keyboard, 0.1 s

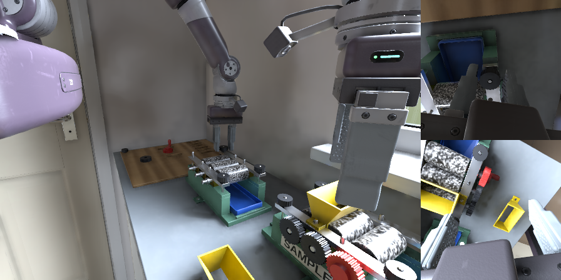R 147 93 203, 0 100 0, -44 0 -90, 94. L 40 199 606, -1 100 0, 98 1 20, 34. Base. Camera 304, 0 28 96, 100 0 0

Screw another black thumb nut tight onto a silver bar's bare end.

L> q12
